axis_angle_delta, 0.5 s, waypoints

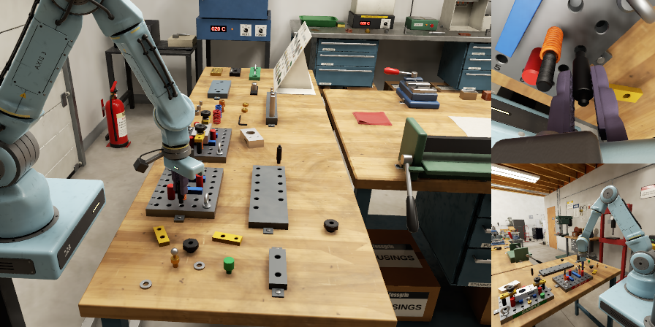R 414 106 63, 0 0 -100, 77 -64 0, 15. Base. Camera 617 -812 600, -4 89 -45, 100 5 2

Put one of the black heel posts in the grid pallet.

position: 0.0 0.0 -0.9; gripper: 1.0
base: 0.0 0.0 0.0
